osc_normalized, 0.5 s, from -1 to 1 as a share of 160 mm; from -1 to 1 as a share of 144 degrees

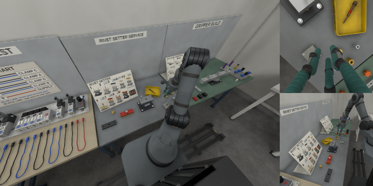R 445 -322 138, 24 3 -97, 96 10 24, 29. Camera 11 138 822, 60 -26 -75, -40 -92 0

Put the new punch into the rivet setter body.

[-0.268, -0.051, -0.070, -0.006, 0.076, -0.036, 0.55]
